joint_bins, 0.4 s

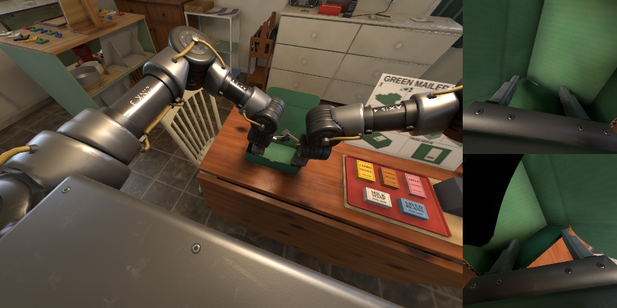R joints 100 9 -121 109 -67 -33 110, 566 -108 805, 57 -4 -82, 81 -17 57, 82. L joints 97 2 -119 100 -66 -29 101, 569 55 786, 53 1 -85, -85 -5 -53, 77. Torso joints 632. Base. Head 20 55. Camera 111 26 1318, 55 20 -81, 34 -94 0

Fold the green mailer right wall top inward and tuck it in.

127 127 128 127 128 128 128 186 128 128 128 128 128 128 128 188 128 128 128 128 128 128
